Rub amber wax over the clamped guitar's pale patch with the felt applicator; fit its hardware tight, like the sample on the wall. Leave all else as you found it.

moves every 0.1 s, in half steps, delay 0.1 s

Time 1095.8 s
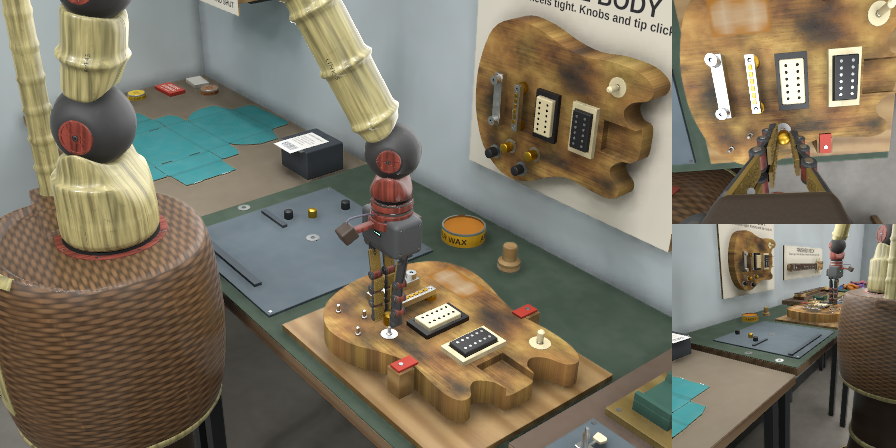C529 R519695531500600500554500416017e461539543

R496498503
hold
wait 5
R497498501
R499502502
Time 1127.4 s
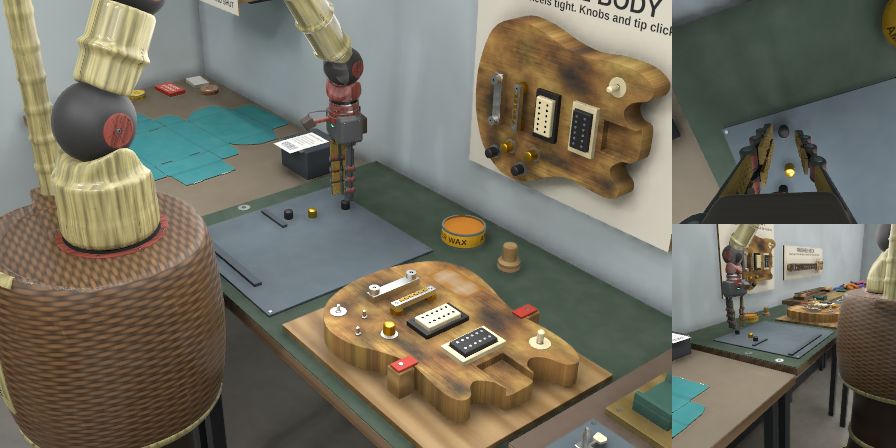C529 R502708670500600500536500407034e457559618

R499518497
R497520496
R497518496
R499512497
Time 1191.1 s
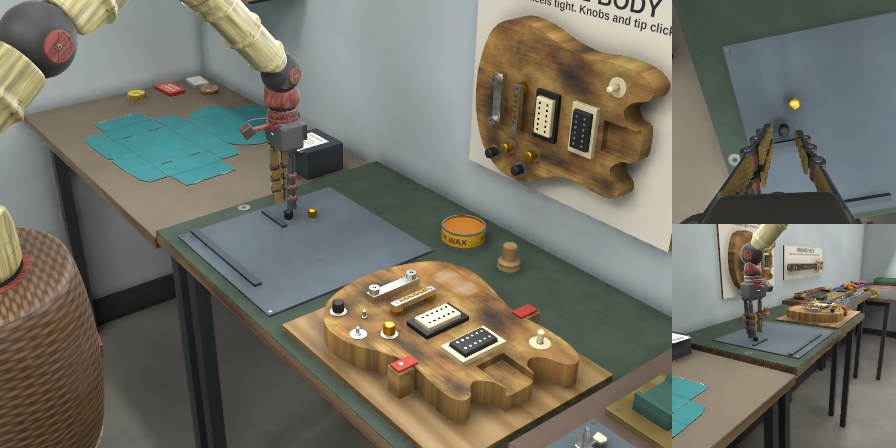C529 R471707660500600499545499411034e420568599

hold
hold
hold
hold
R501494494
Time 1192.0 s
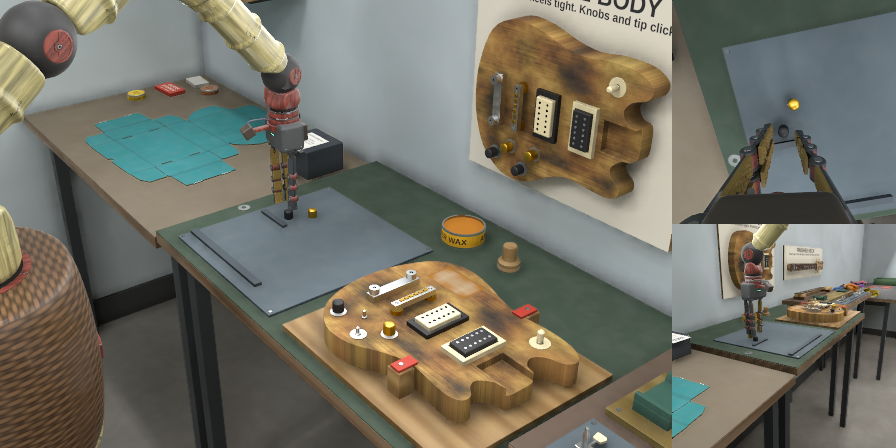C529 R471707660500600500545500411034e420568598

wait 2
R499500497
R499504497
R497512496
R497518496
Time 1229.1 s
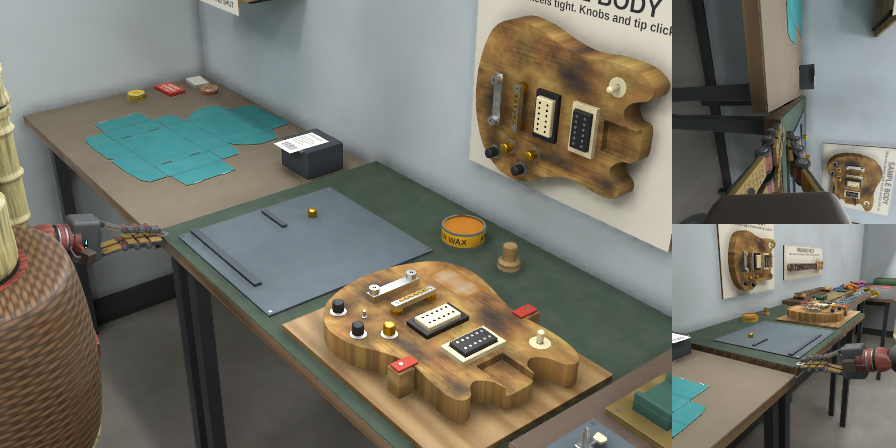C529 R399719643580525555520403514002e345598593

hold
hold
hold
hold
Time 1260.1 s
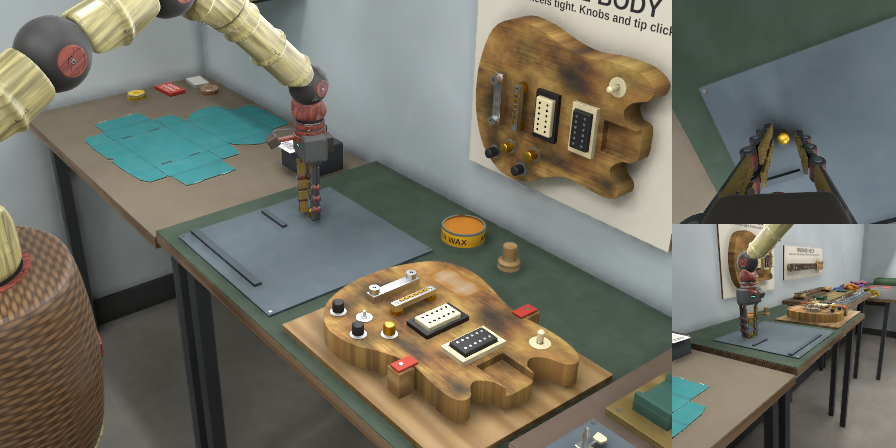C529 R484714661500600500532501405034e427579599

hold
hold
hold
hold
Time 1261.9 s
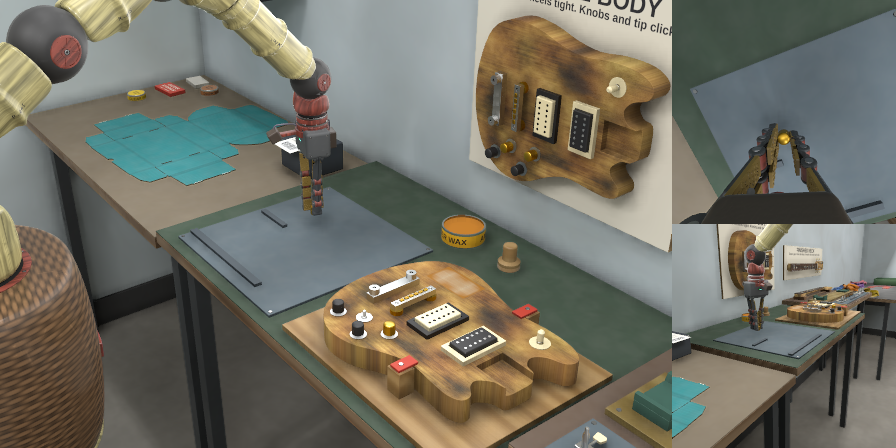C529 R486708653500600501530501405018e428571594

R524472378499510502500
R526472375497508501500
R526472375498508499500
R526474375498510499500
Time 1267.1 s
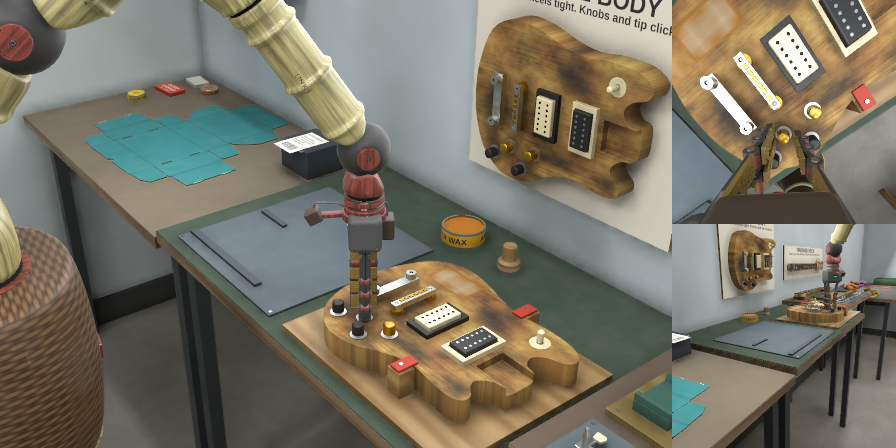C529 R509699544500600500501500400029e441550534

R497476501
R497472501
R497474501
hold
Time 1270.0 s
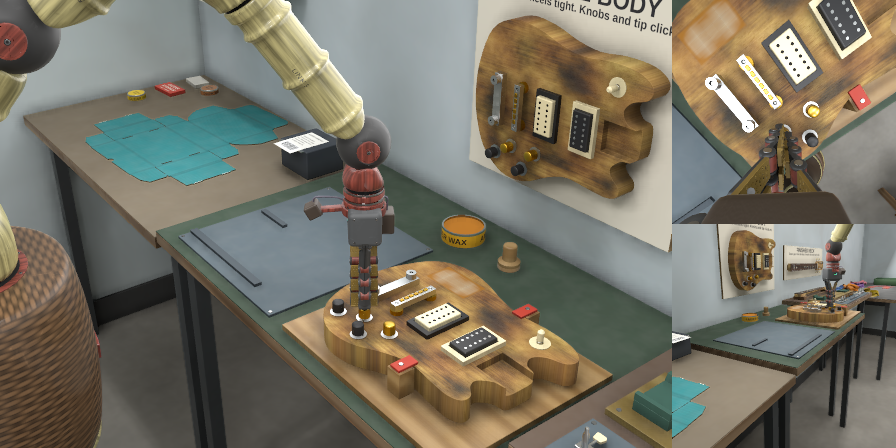C529 R509697544500600500501500400000e441549534

R497512501
R497500501
R498484499501498498540
R503460495501494498540
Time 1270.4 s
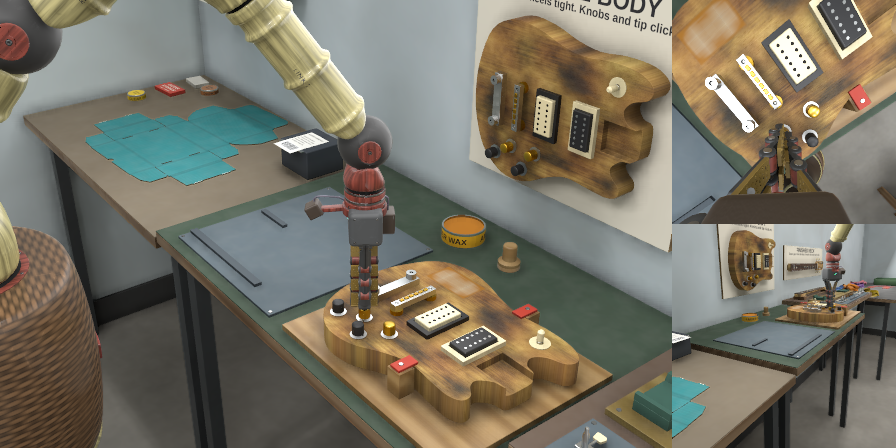C529 R509697544499600500501500400000e441549534

R507436488500486500540
R517418478500474500540
R531406469500464500540
R540400461500456500540
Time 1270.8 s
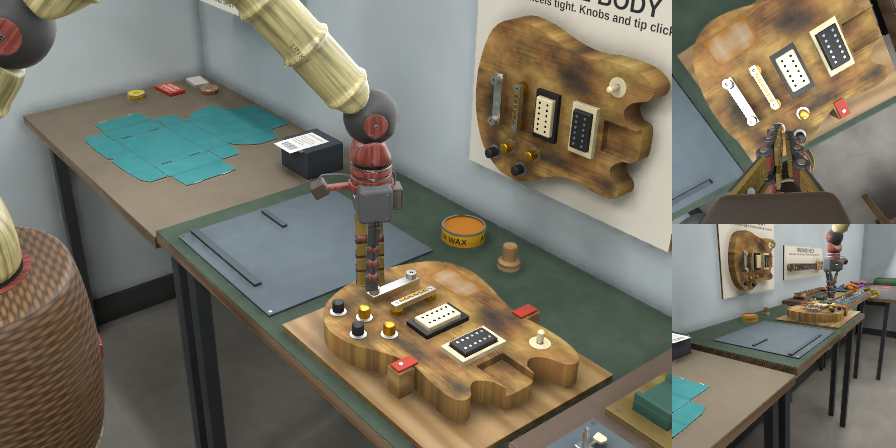C529 R512683540500600500516500401008e436543532

R546396459500452500540
R539406462500454500540
R533420470500462500540
R521444479499474502540
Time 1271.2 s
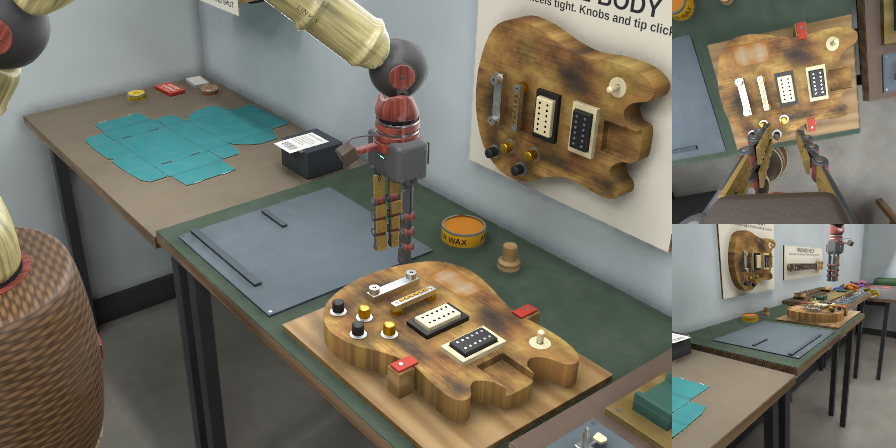C529 R521664533500600500545500411038e432538527

R513464489500484500540
R503484495498492499540
R498494499498498499540
R496498503500500500540
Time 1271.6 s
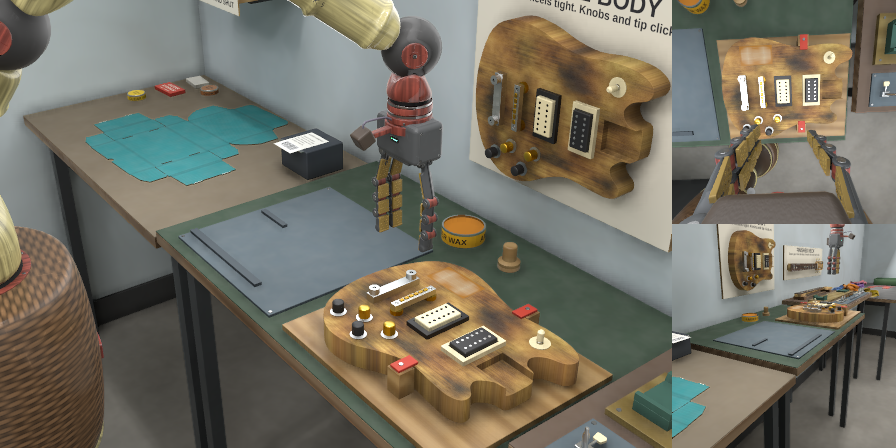C529 R524656529500600500557500418079e431537525

R496498503500500500540
R497496501500500500540
hold
hold
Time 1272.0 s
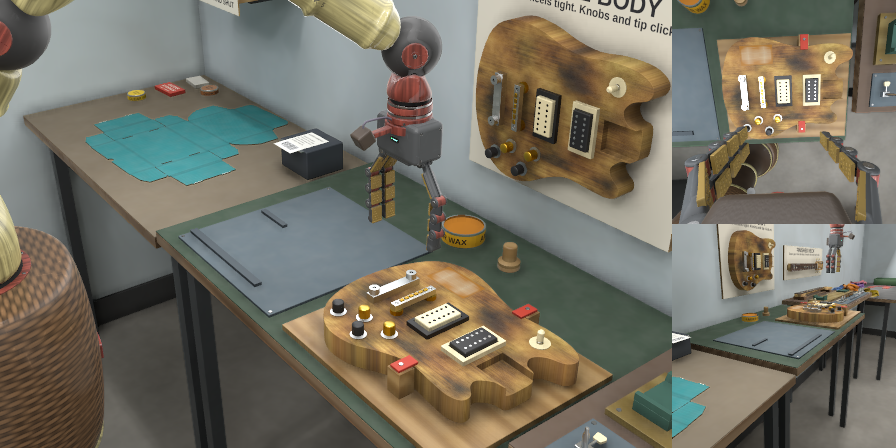C529 R524656529500600500557500418109e431537525

hold
hold
hold
hold
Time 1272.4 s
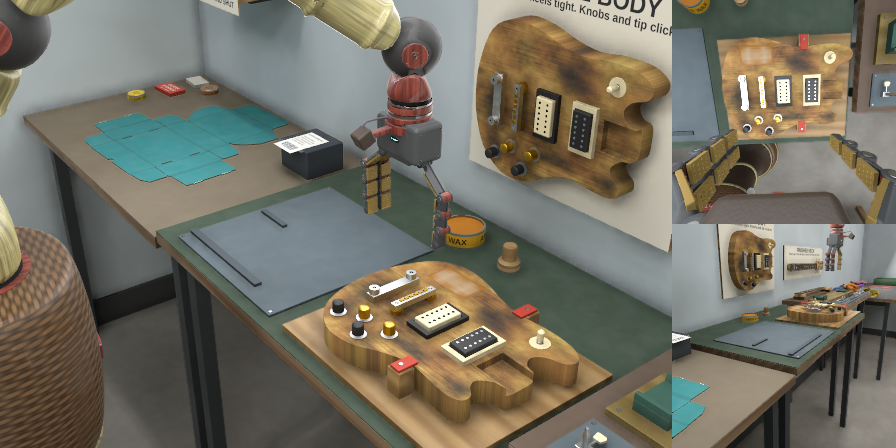C529 R524656529500600500557500418132e431537525

hold
hold
hold
hold
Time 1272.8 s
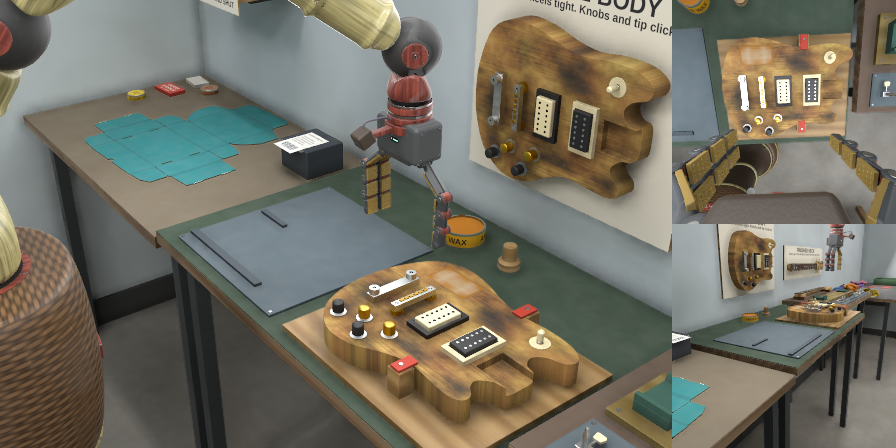C529 R524656529500600500557500418132e431537525

hold
hold
hold
hold
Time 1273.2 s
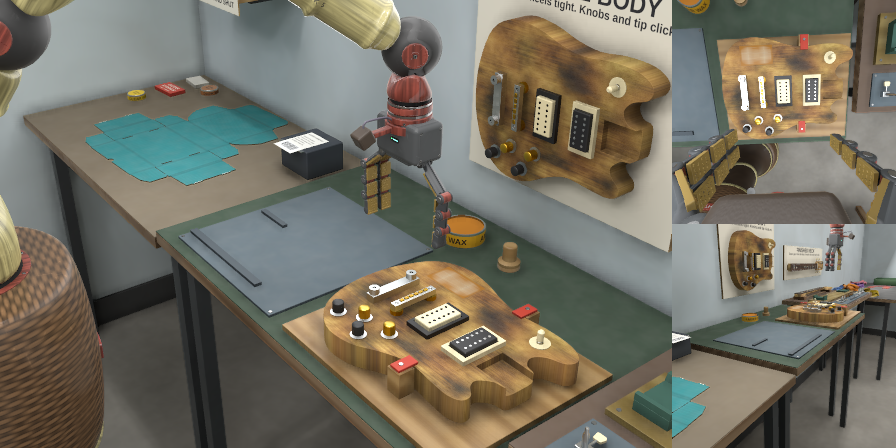C529 R524656529500600500557500418132e431537525

done
